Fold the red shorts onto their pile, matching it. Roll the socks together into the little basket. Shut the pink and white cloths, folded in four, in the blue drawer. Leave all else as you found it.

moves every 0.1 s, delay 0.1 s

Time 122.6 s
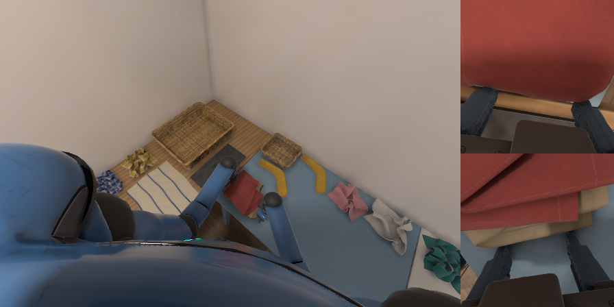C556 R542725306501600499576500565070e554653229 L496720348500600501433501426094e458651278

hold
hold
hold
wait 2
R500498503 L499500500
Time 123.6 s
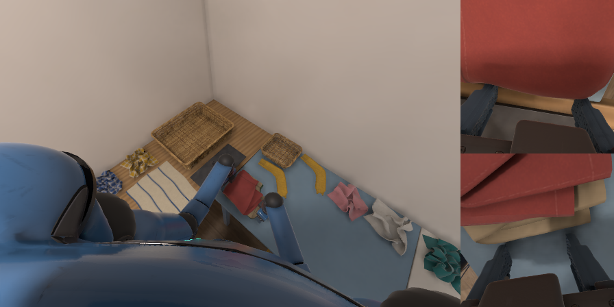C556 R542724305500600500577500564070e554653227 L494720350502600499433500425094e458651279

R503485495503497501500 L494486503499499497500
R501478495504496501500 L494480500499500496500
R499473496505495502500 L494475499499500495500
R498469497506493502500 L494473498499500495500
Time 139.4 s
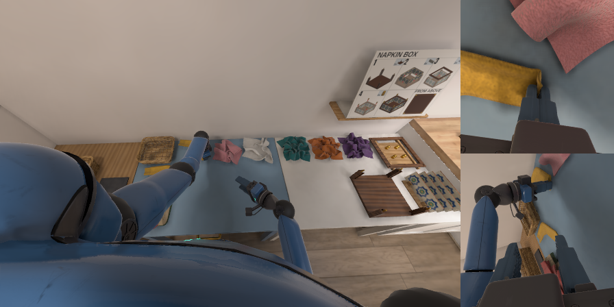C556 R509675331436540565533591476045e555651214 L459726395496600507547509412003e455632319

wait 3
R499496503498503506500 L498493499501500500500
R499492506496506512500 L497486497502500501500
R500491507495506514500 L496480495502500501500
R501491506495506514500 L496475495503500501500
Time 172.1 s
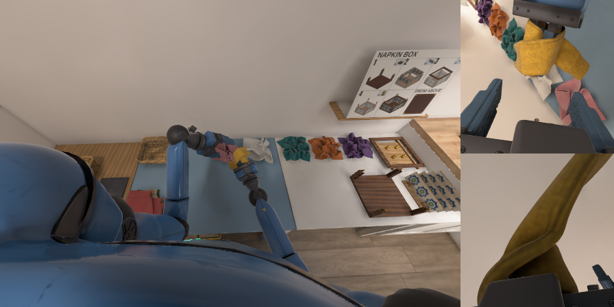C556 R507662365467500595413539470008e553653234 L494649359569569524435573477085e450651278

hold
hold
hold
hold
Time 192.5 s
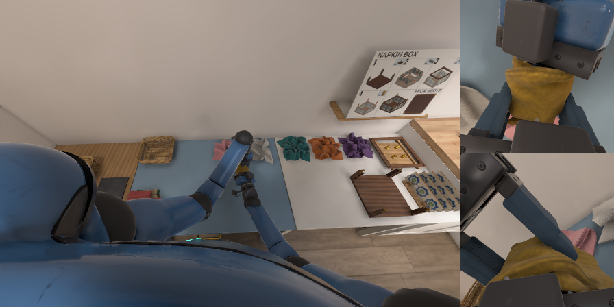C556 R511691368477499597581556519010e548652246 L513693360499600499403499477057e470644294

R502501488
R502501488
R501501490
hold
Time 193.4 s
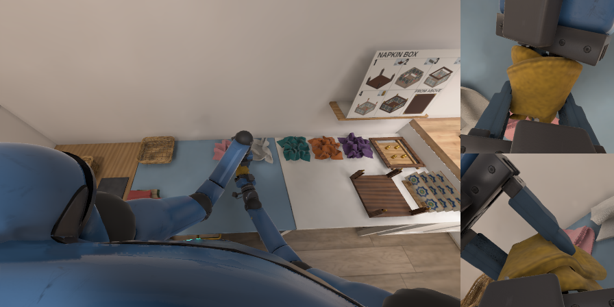C556 R512690366477499597581556519010e549652243 L513693360499600498403499477057e470644294

R499501500499500500495
R498502502
R498501503 L501499503501500499507
R498501501500499499500
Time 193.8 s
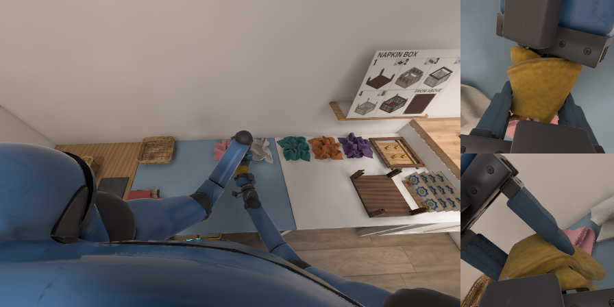C556 R511691367478500597581556519008e549652244 L513693361499600500403499477055e470644295

hold
hold
hold
R500500500 L500499500500500500497
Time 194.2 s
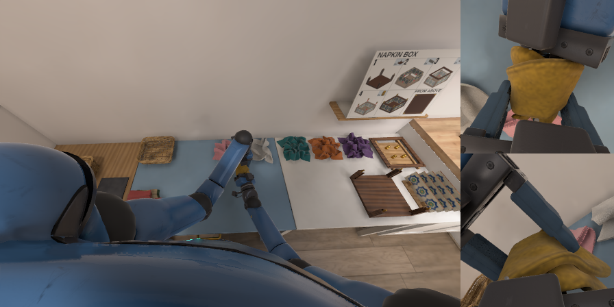C556 R511691367477500597581555519008e549652244 L513693362500600500403500477063e470644295

hold
L500499500500500500496
hold
L501499500500500500503
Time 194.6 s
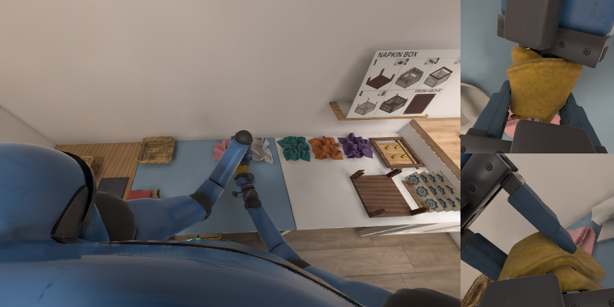C556 R511691367477500597581555519008e549652244 L513693362500600500403500477059e470644295

L501499500500499500513
hold
L501499500500500500500
hold
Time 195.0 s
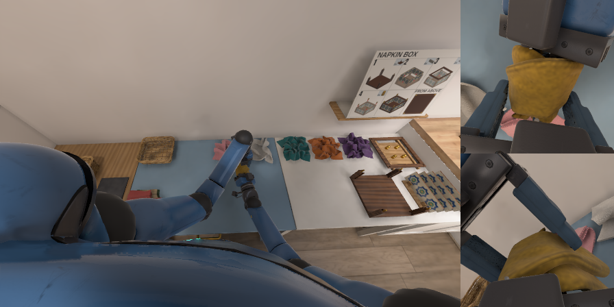C556 R511691367477500597581555519008e549652244 L513693362500600500403500477072e470644295

hold
L499501501
L498501503
L498501505
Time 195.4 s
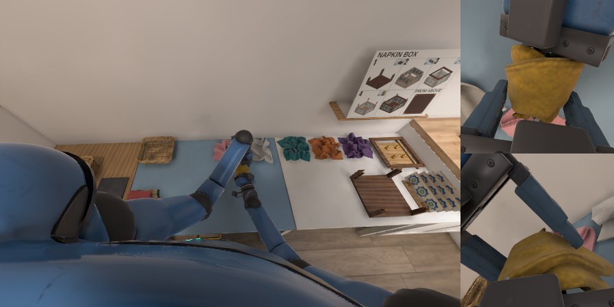C556 R511691367477500597581555519008e549652245 L513693362500600500403500477072e470644295

L498502506
L498502507
L497501508
L497501508
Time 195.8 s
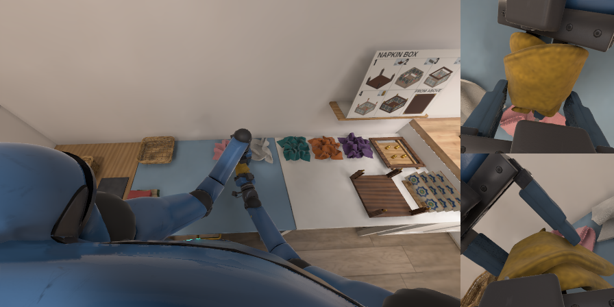C556 R511691367477500597581555519008e549652244 L512694365500600500403500477072e471643297

L498502507
L498502505
L499500504
hold
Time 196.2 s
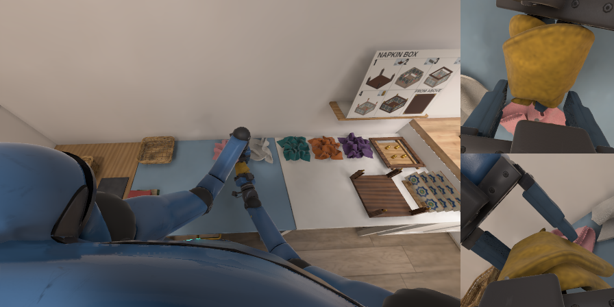C556 R511691367477500597581555519008e549652244 L511695368500600500403500477072e471642299

L500500500
hold
hold
L500500500500500500497
L499500500500500500496
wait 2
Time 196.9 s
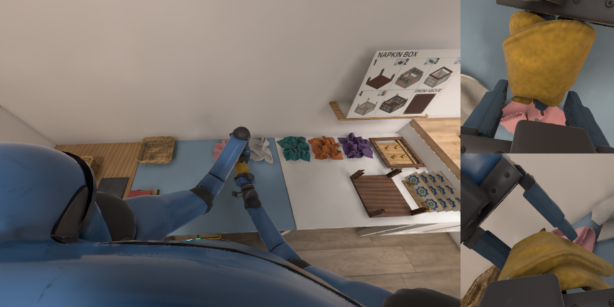C556 R511691367477500597581555519008e549652245 L511695368500600500403500477072e471642299

L500499500500500500497
hold
L500500500500500500497
L500500499
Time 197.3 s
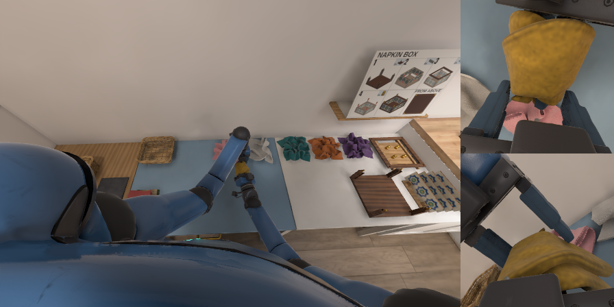C556 R511691367477500597581555519008e549652245 L511695368500600500403500477065e471642299

L500500499500500500497
hold
L500500500500500500497
hold
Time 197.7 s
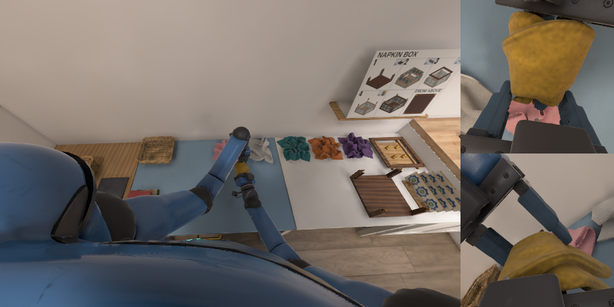C556 R511691367477500597581555519008e549652245 L511695368500600500403500477059e471642299

L500499500500500500497
hold
L500499500500500500497
hold
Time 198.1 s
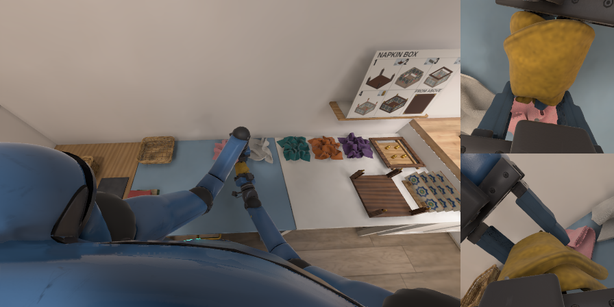C556 R511691367477500597581555519008e549652244 L511695368500600500403500477053e471642299

L500500500500500500497
hold
L500500500500500500497
hold
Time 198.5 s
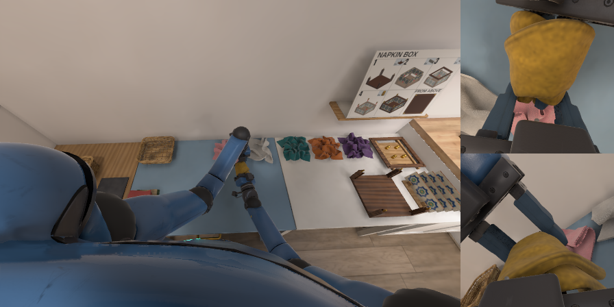C556 R511691367477500597581555519008e549652244 L511695368500600500403500477048e471642299

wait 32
R500500500500500500507
hold
hold
hold
hold
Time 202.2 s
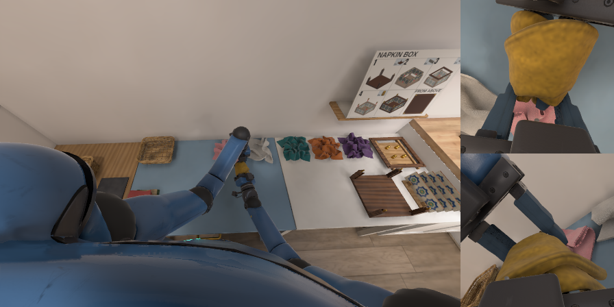C556 R511691367477500597581555519011e549652245 L511695368500600500403500477048e471642299

R500499499
hold
R500499499 L500500500501500499509
R500500498 L500500500
R500500497
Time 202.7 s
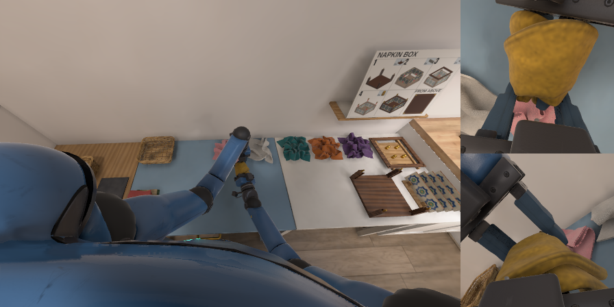C556 R511691367477500597581555519011e549652244 L511695368500600500403500477048e471642299

R501500496 L500500500500500500509
R501500495
R501500495
R501500495
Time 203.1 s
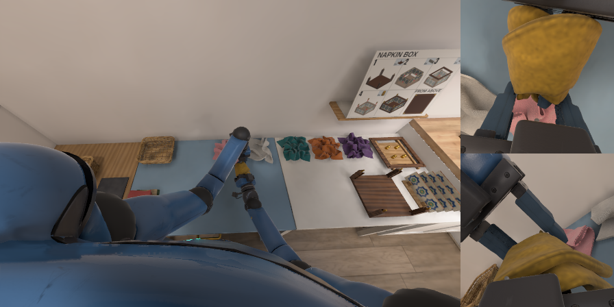C556 R511691366477500597581555519014e549652243 L511695368500600500403500477050e471642299

R501499495 L500500500500500500497
R501499496 L500500500500500500496
R501500496
R501500496
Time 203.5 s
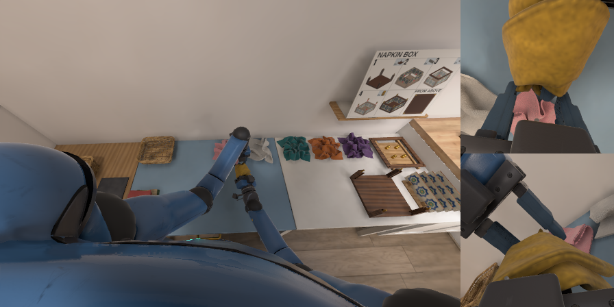C556 R512691364477500597581555519015e550652241 L511695368500600500403500477049e471642299

R501499496 L500499499500500500497
R501499497
R500500497 L500500500500500500497
R500500497
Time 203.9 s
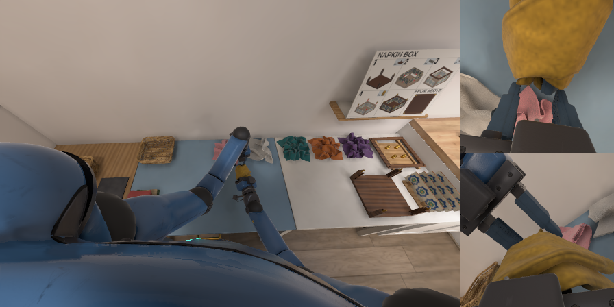C556 R512691362477500597581555519015e551652239 L511695368500600500403500477042e471642299

L500500500500500500497
R501500499
L500499500500500500497
hold
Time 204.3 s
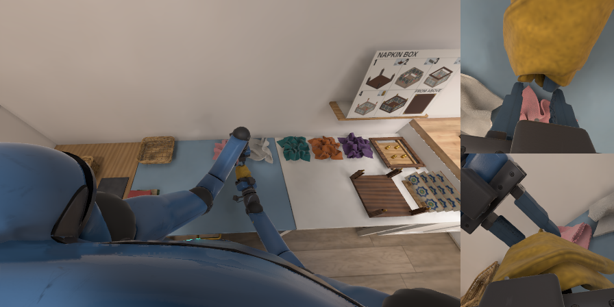C556 R512691361477500597581555519015e551652239 L511695368500600500403500477036e471642299

L500500500500500500497
hold
L500500500500500500497
hold
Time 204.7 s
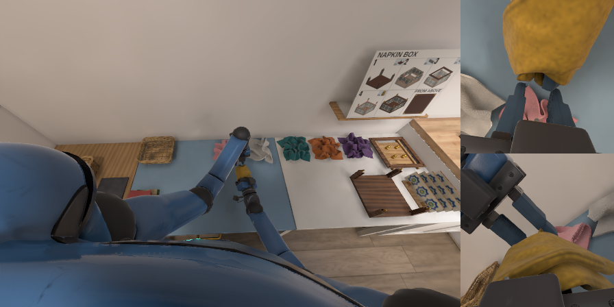C556 R512691361477500597581555519015e551652239 L511695368500600500403500477030e471642299

L500499499500500500497
hold
L500500500500500500497
hold
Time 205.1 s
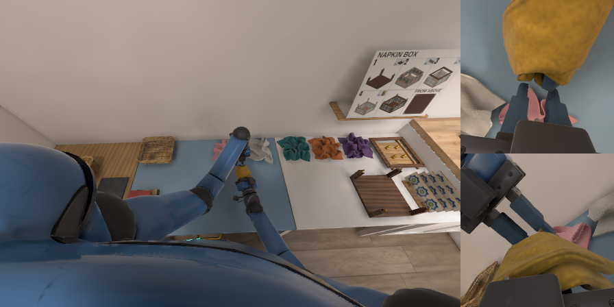C556 R512691361477500597581555519015e551652239 L511695368500600500403500477024e471642299

L499500500500500500497
hold
L500499500500500500497
hold
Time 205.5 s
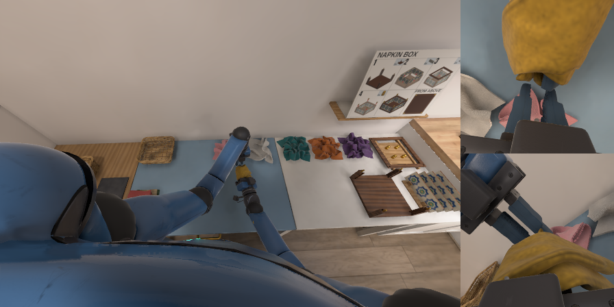C556 R512691361477500597581555519015e551652239 L511695368500600500403500477018e471642299

L500500499500500500497
hold
L500500500500500500497
hold
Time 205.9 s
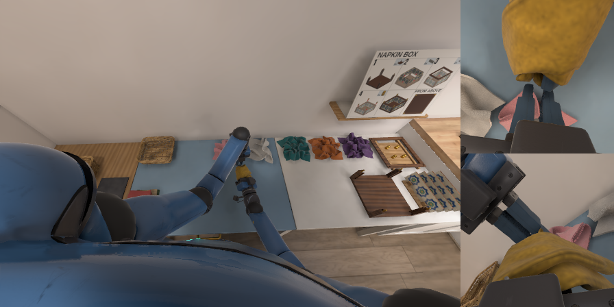C556 R512691361477500597581555519015e551652239 L511695368500600500403500477012e471642299

L500499500500500500497
hold
R500499500500500500492 L500500500500500500530
R500499500500500500492 L496498501500500499500
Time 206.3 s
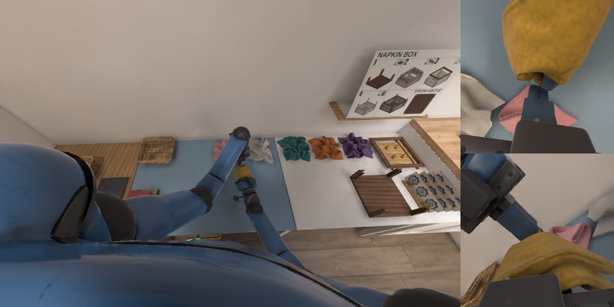C556 R512691361477500597581555519015e551652239 L511695368500600500403500477000e471642299

R500500499500500500492 L490495504501500499540
R499500499500500500493 L484494505501500499500
L481493506501500498500
L479494505501500497500
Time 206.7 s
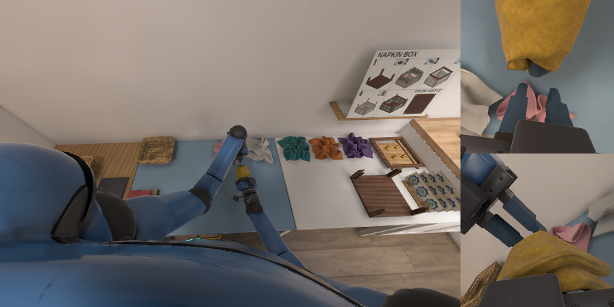C556 R512691361477500597581555519008e551652238 L507693370501600501403501477033e469643299

L477495503501500497500
R494500499499499501500 L476497500502499497500
R486501497498497502500 L474499497502499497494
R482501494497495502500 L471500494502498496500
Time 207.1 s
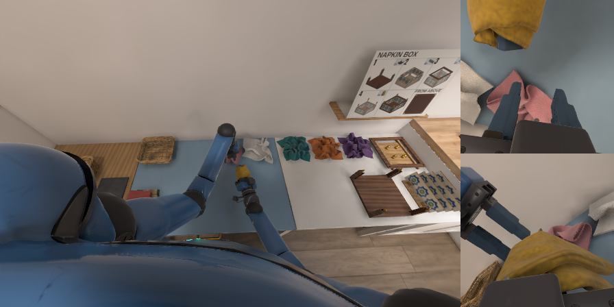C556 R511691361476500597581556519008e551652238 L497691371506600503403506476040e463645296

R481500493497495501500 L468500491502496494500
R481500493497495501500 L465501488502495493500
R480500492497494502500 L463501487502495493491
R480500491497494502500 L463501486502494493500
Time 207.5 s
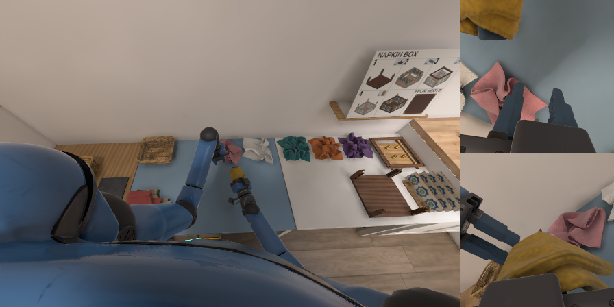C556 R503691358469504595578559523008e551652238 L483691367514599507405515472034e456649287

R480499491497495502500 L464500485502494493500
R480498491497495501500 L465500484502494493500
R479498489497494501500 L466501484502494493491
R477496487498494502500 L469501485502494494500
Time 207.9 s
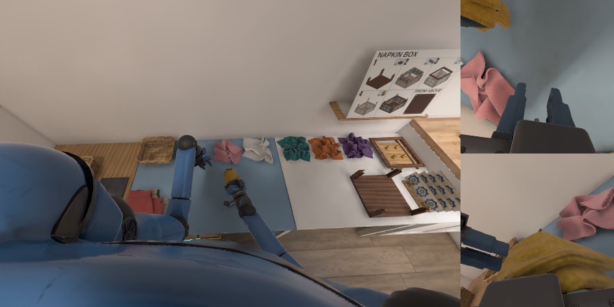C556 R494691355462508592574562526008e551653237 L467691361525596512411527464029e450652276

R475495485498493502500 L472500486502495494500
R475494482497493502500 L477500488501497496500
R474494480497492502500 L483501490501498497500
R475493480498492502500 L488501491
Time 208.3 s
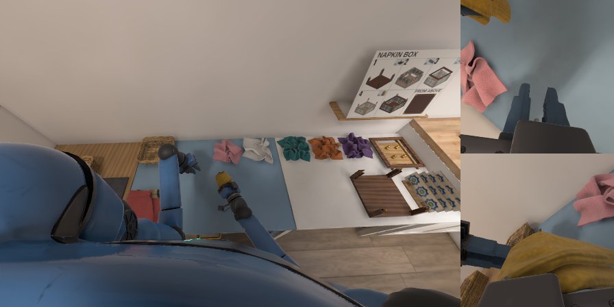C556 R484689348453510587570565530008e552653235 L454691355532593516416536459020e449652269

R478493481498493501500 L491500492
R483496484497495501500 L493499494500500499500
R488499488497496501500 L494500494
R494503493498497500500 L495500494
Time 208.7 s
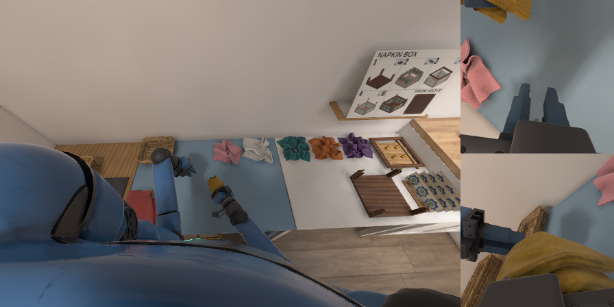C556 R475687341444512582565568535008e553653233 L450692352534592517418538458020e449653266

R499507497498499499500 L497500494501500500500
R504512499496500498500 L500500494
R507515500496501498500 L503501493
R510518501496502498500 L506503492500500499500
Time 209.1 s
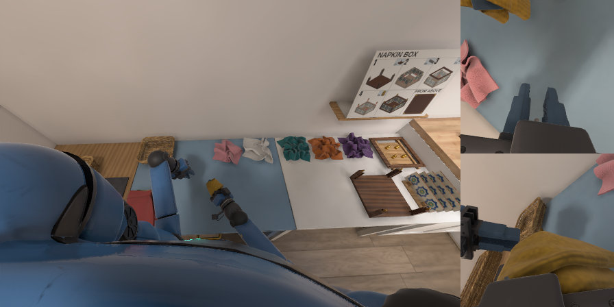C556 R474691339442517580565569532008e553653232 L449692349535592518418539459020e450653262

R512519502495502498500 L509505492
R513519502495502497500 L511506492
R513519501496502497500 L513507492500500499500
R513517501496503498500 L514507492
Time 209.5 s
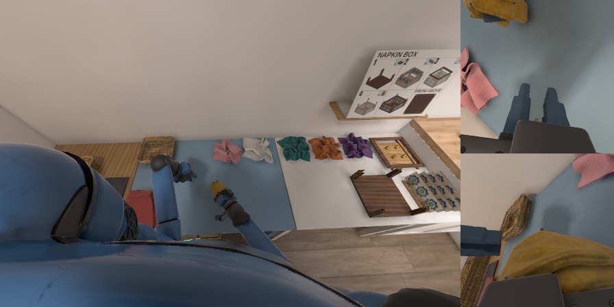C556 R479699339445524580568568526008e553653232 L452694346535592518418540459020e450653258

R514516502496503498500 L516508491
R514516502496503497500 L516508491501500499500
R514516502496503497500 L516509491
R515516502496503498500 L516509492
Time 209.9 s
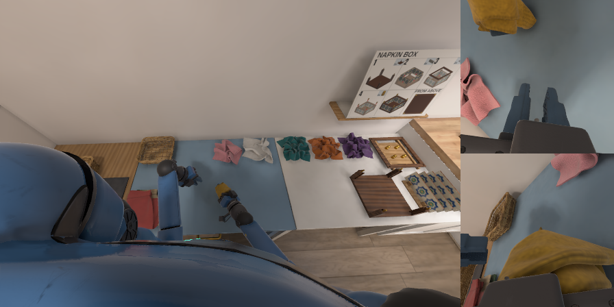C556 R484706340449530581571567520008e553653232 L459697342537591519419541459020e451652253

R516515501496503498500 L516508493
R517516501496503498500 L514507494
R517516502496503498500 L512507494500500499500
R518515502497504498500 L510505495
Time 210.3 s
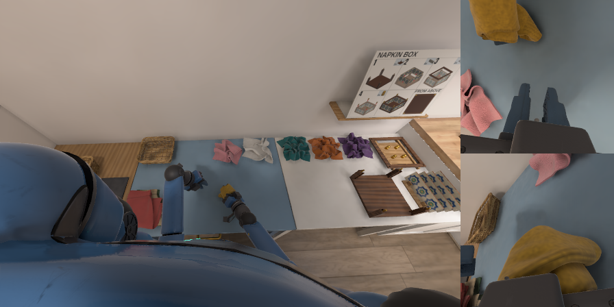C556 R491713340454537581574566513008e553653232 L466701339537591519419541459020e451652248

R518515501497504498500 L508503496
R512510501497502498500 L504502497
R506504501
L500500500
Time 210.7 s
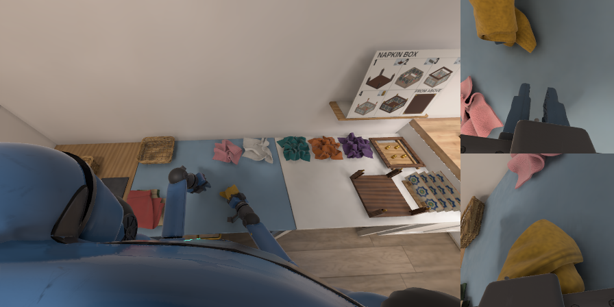C556 R497719340458542581576564506008e553653232 L469703337537591519419542459020e450651246

hold
hold
hold
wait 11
L508504500500501498495
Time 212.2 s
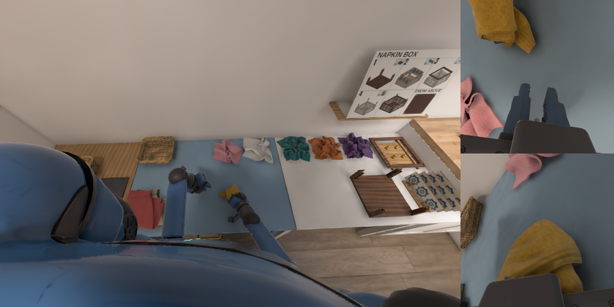C556 R498719341459542581577564506008e553653232 L469703337538591519419542459020e450651246

L517510499501502495490
L523514499501502493500
L526516499500503492487
L528517500500503492500
